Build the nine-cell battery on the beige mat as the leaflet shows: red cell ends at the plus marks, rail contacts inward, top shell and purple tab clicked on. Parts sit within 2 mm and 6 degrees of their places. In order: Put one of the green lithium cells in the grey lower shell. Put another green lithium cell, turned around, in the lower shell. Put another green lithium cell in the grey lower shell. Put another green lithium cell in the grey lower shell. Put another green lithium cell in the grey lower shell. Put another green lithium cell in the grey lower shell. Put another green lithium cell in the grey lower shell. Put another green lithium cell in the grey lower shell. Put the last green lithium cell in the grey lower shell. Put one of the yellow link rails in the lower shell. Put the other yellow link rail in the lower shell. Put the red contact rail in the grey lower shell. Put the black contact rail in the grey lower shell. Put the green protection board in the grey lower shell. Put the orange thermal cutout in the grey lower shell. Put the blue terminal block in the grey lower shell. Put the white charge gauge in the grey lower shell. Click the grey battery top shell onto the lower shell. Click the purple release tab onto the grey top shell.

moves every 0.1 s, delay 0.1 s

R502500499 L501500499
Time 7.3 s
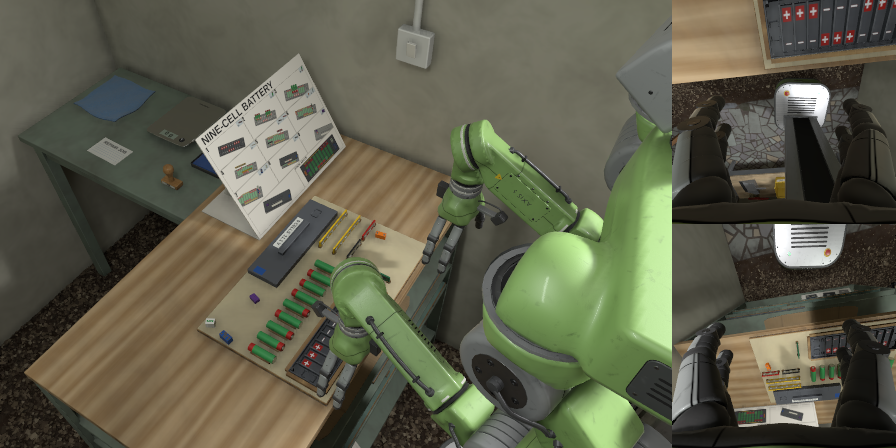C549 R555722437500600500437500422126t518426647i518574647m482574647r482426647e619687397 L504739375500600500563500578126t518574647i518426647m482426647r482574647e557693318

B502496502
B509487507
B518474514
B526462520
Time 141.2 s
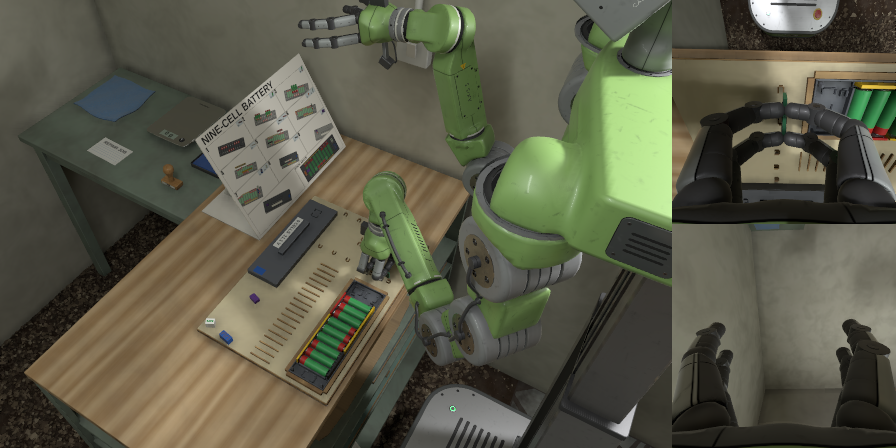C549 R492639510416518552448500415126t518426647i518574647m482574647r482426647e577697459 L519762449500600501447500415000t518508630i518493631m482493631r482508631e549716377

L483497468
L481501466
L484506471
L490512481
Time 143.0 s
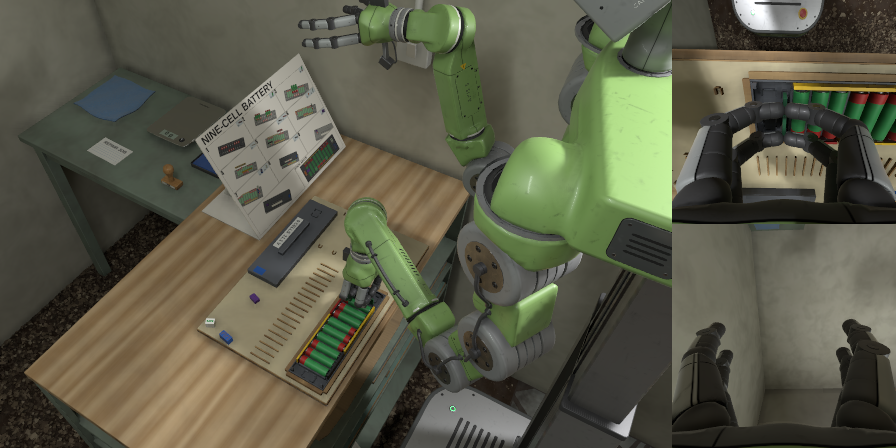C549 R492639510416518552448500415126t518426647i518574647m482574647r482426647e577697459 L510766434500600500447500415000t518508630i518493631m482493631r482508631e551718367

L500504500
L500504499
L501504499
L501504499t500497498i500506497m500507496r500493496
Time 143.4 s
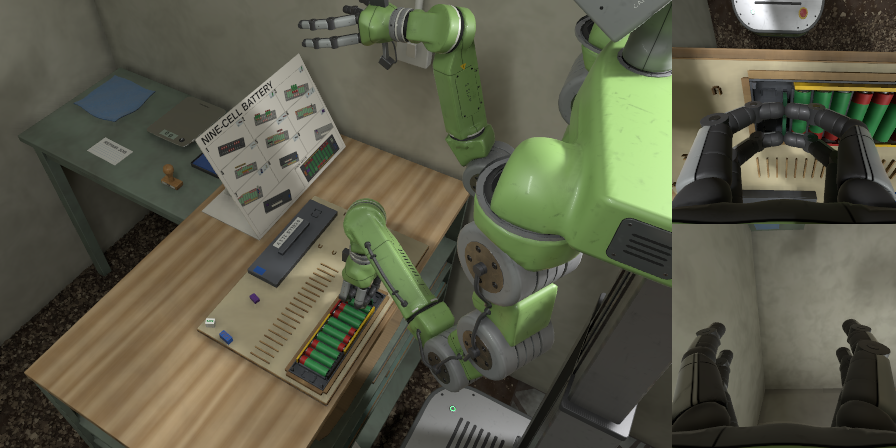C549 R492639510416518552448500415126t518426647i518574647m482574647r482426647e577697459 L510768435500600500447500415000t518508630i518493631m482493631r482508631e551718367

L501503499t500499500i500502499m500502499r500497499
L501502499t500501500i500499500m500499500r500501500
Lt500502500
Lt500503500i500497500m500497500r500503500
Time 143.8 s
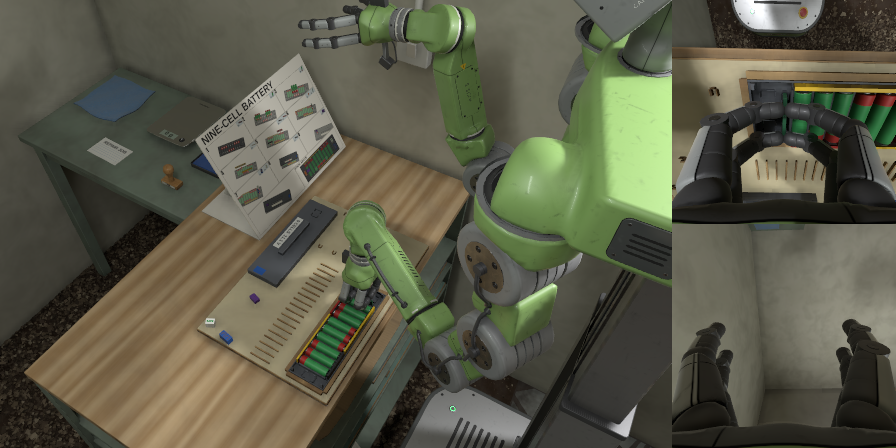C549 R492639510416518552448500415126t518426647i518574647m482574647r482426647e577697459 L510769435500600500447500415000t518508630i518493631m482493631r482508631e551718367

Lt500506500i500493500m500493500r500507500
Li500493500m500493500
Lt500504500
hold
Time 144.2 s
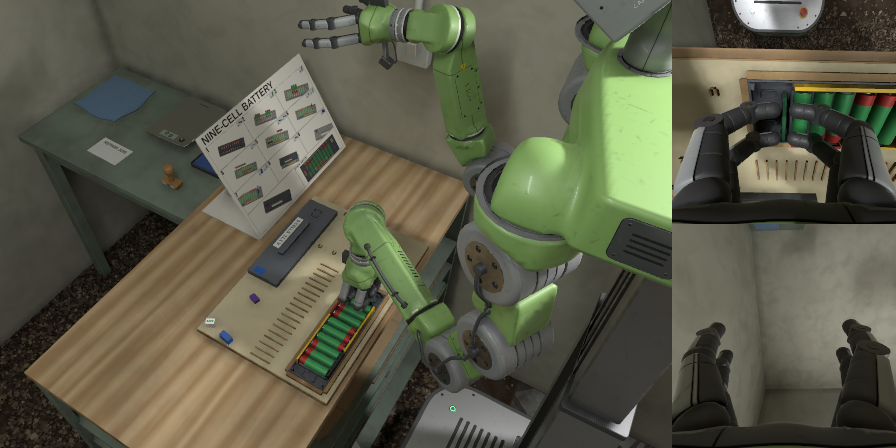C549 R492639510416518552448500415126t518426647i518574647m482574647r482426647e577697459 L510769435500600500447500415011t518514630i518487631m482486631r482514631e551718367

hold
L501498499
L501495499t500502500i500498500m500498499r500502499
L502492502500502500500t500508500i500492500m500493499r500508499
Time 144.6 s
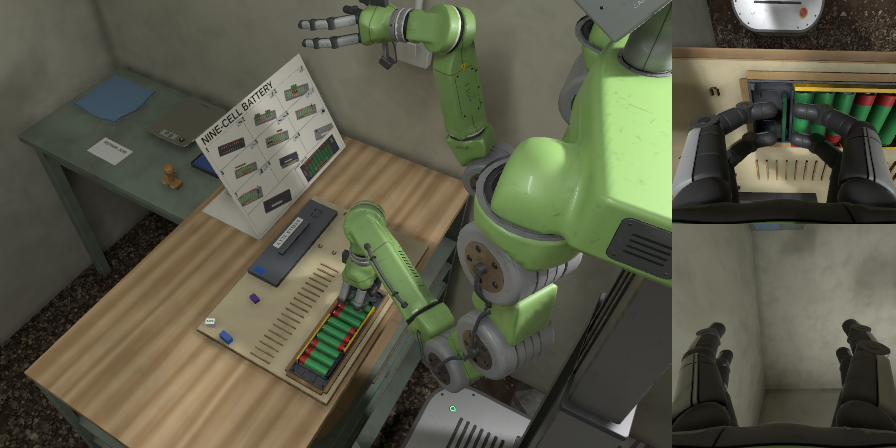C549 R492639510416518552448500415126t518426647i518574647m482574647r482426647e577697459 L510768435500600500447500415014t518515630i518485631m482485631r482515631e551718368

L503491506499506500500t500510501i500490500m500490500r500510500
L506491515497514501500t500508500
L508493524494522501500t500504500
L511493535492531501500m500498500r500502500
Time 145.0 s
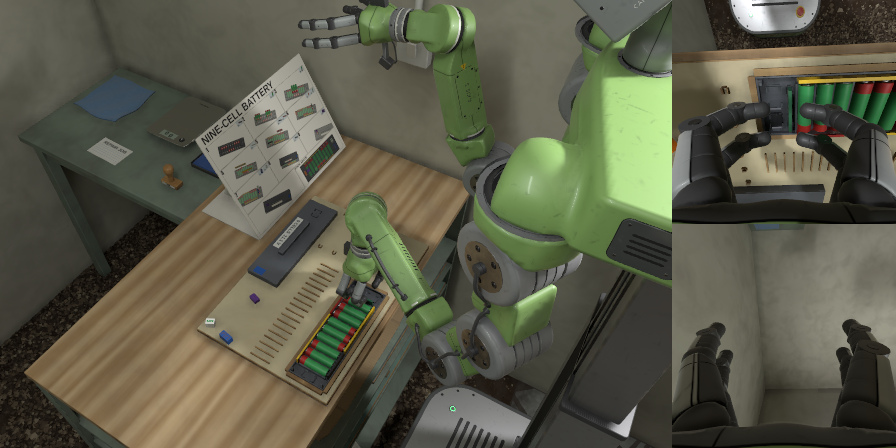C549 R492639509416518552447500415126t518426647i518574647m482574647r482426647e577697459 L511764439499600497436497423033t518525631i518476631m482476631r482524631e549716374

L513493543490538500500
L515493547489541499500
L515495547488542498500
L515497547488542496500
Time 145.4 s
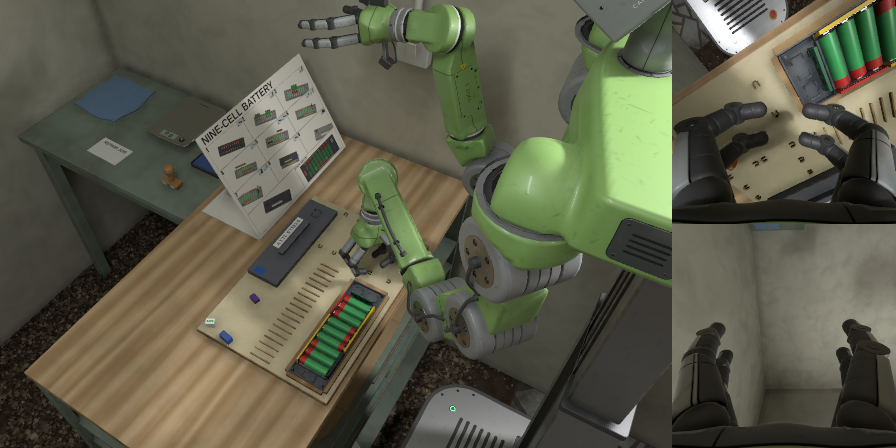C549 R492639510416518552447500415126t518426647i518574647m482574647r482426647e577697459 L516762457494598483406489469035t518525631i518475631m482475631r482525631e545707396

L515499544488540494500
L512500536489533494500
L510500527491526495500
L507500515495517496500
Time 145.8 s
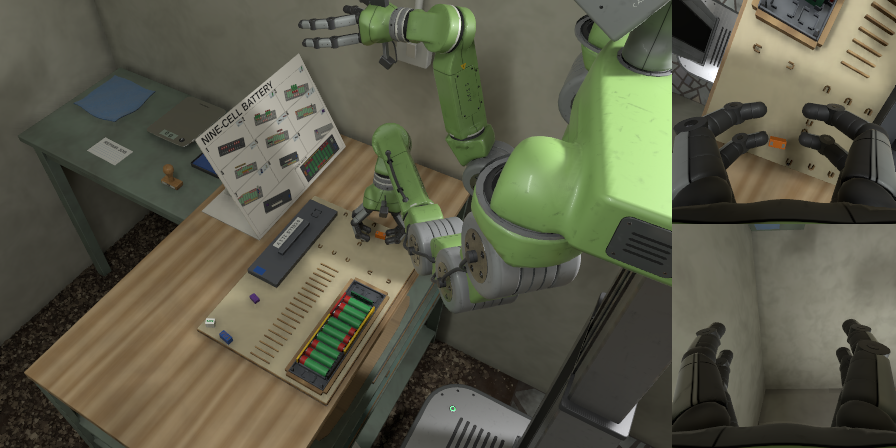C549 R492639510416518552447500415126t518426647i518574647m482574647r482426647e577697459 L521762475489595469403496523035t518525631i518475631m482475631r482525631e545693419

L504500505499509498500
L501500498500504499500
L501499496
hold
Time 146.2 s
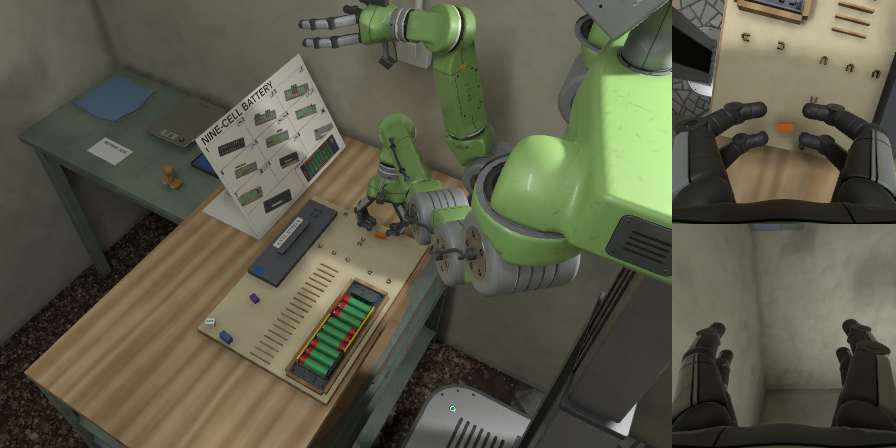C549 R492639510416518552447500415126t518426647i518574647m482574647r482426647e577697459 L523762479488594467406501535035t518525631i518475631m482475631r482525631e545689423

hold
L500503496
L500507496
L500510496501501500500
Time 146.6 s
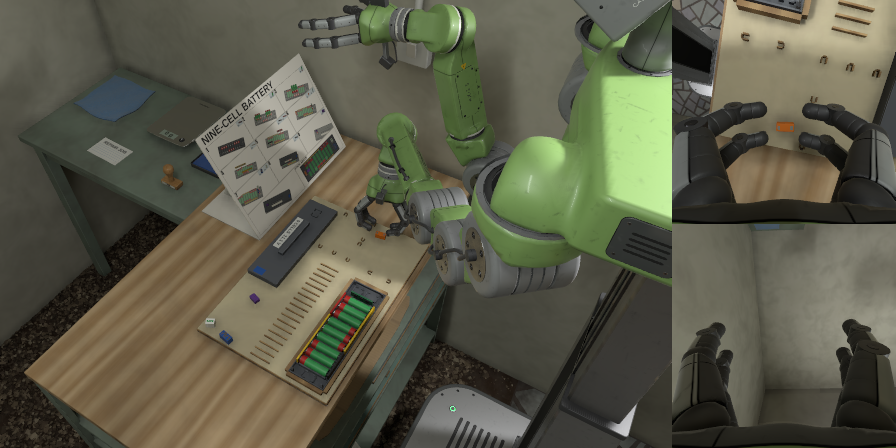C549 R492639510416518552448500415126t518426647i518574647m482574647r482426647e577697459 L522763479488594467406501535035t518525631i518475631m482475631r482525631e545689423

L500511496
L500510495
L501508495t500496500i500503500m500503500r500497500
L501505495t500494500i500509500m500509500r500491500
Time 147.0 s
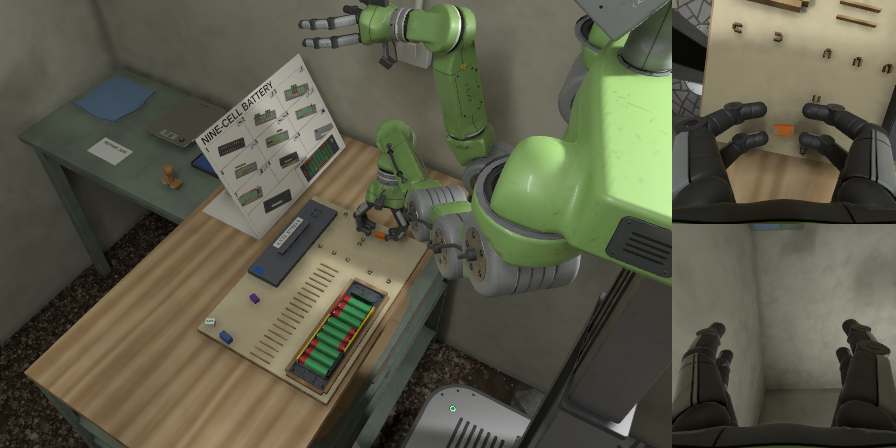C549 R492639510416518552448500415126t518426647i518574647m482574647r482426647e577697459 L522768479488594468407500536034t518525631i518475631m482475631r482525631e545689424

Lt500494500i500511500m500511500r500489500
L501499495i500505500m500505500r500495500
Lt500498500i500505500r500498500
Li500502500m500500499r500500499
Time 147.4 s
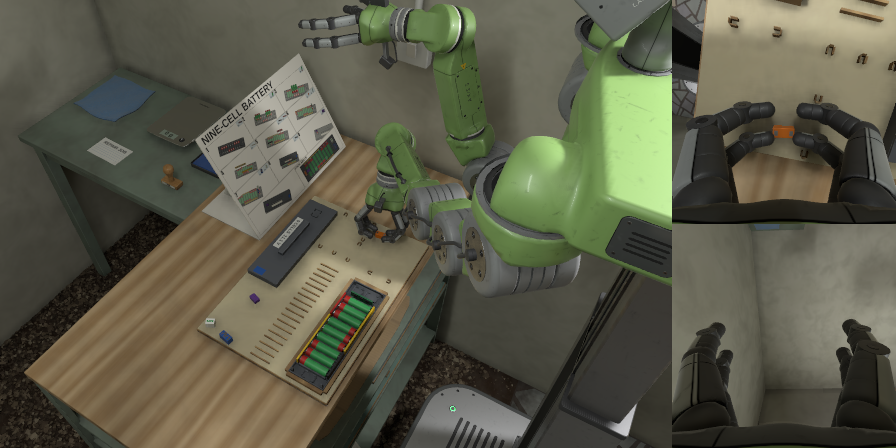C549 R492639510416518552448500415126t518426647i518574647m482574647r482426647e577697459 L522769479488594468407500536019t518519631i518484631m482482631r482518631e545689424

Lt500497500
Lt500496500
Lt500499499i500503499m500503499r500497499
Lt500499498i500506497m500506498r500494498
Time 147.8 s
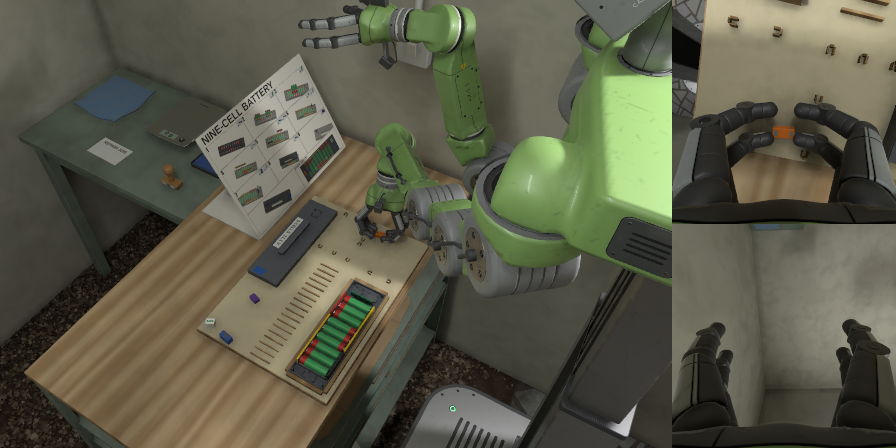C549 R492639510416518552448500415126t518426647i518574647m482574647r482426647e577697459 L522769479488594468407500536014t518516631i518486631m482482630r482518630e545689424

L501497494
L501494494i500503498r500494498
L501490495i500502499m500507497r500493497
L501485495t500499500r500492497
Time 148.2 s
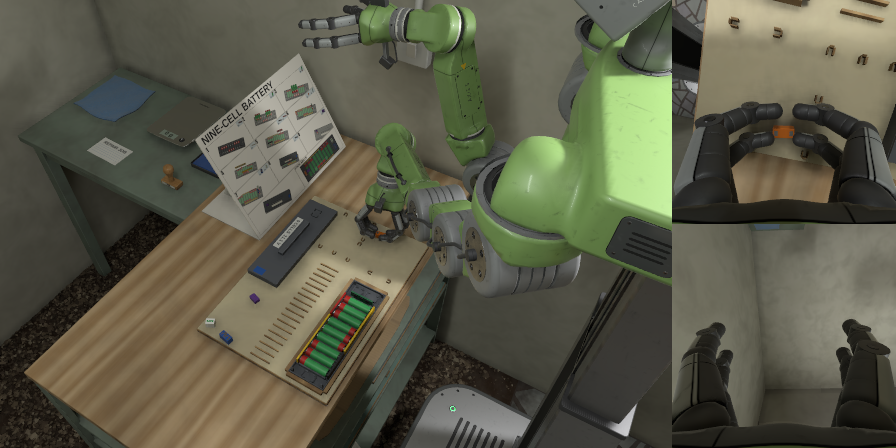C549 R492639510416518552448500415126t518426647i518574647m482574647r482426647e577697459 L522768479488594468407500536008t518515629i518491628m482482631r482518631e545689423

L500482495i500502499m500508496r500492496
L499483492t500498499i500503499m500509496r500491496
L496485487500501501500i500502499
L492489477
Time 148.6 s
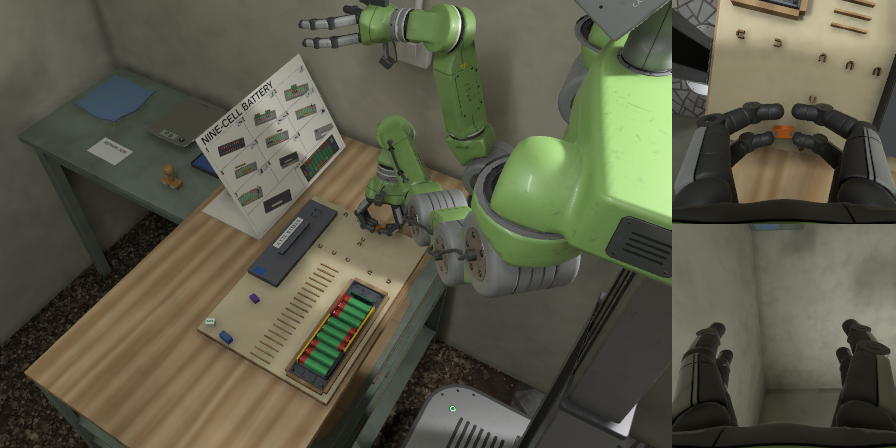C549 R492639510416518552448500415126t518426647i518574647m482574647r482426647e577697459 L522762478488594469407500536005t518514628i518493627m482482631r482518631e545692420

L487492466500502500500
L482494455499502500500
L478494448499503500500
L476494444499503500500
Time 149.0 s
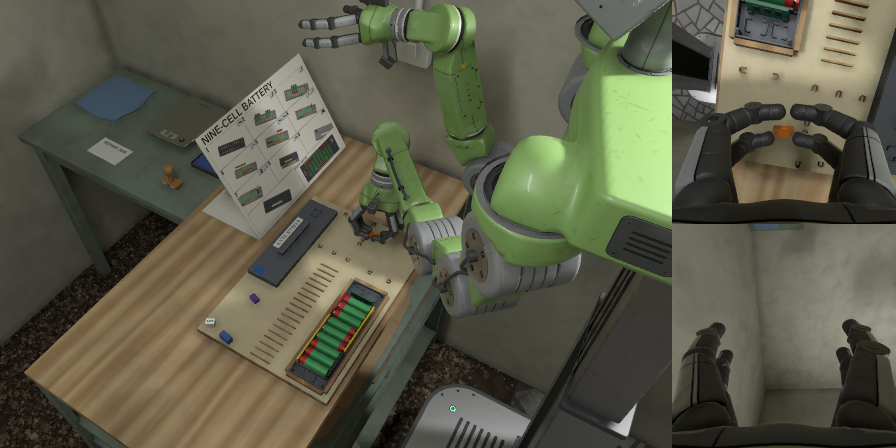C549 R492639510416518552448500415126t518426647i518574647m482574647r482426647e577697459 L515758464487594470408499538004t518513628i518494627m482482631r482518631e544700404

L476495443499503500500
L477497443498503500500
L476498443498503501500
L476500444498503501500
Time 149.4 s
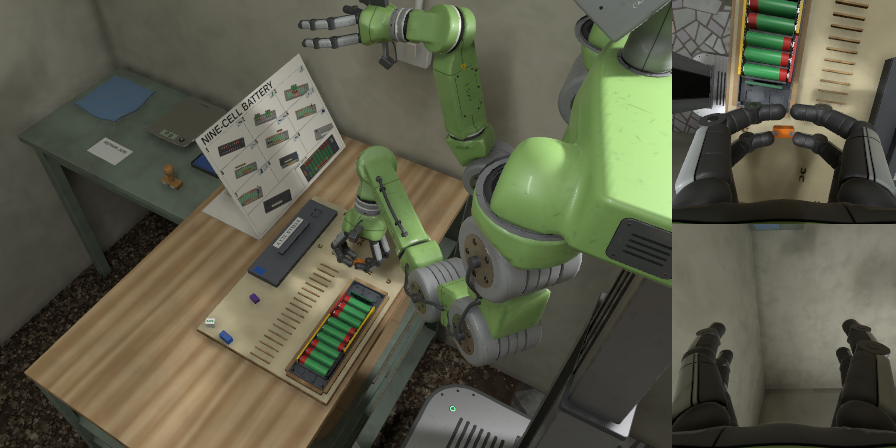C549 R492639510416518552448500415126t518426647i518574647m482574647r482426647e577697459 L505756442486595471409500543004t518513628i518494627m482482631r482518631e545704385

L476501444498503500500
L476503443499503500500
L476504443499503501500
L476506444499503501500
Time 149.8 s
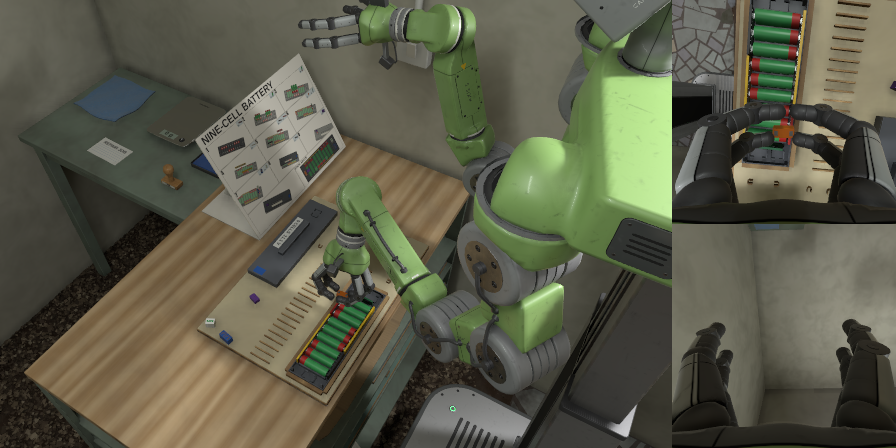C549 R492639510416518552448500415126t518426647i518574647m482574647r482426647e577697459 L495756419485595471411500546004t518513628i518494627m482482631r482518631e549707369

L476507444498503501500
L477508445498503501500
L479509448499503501500
L482509456499503501500
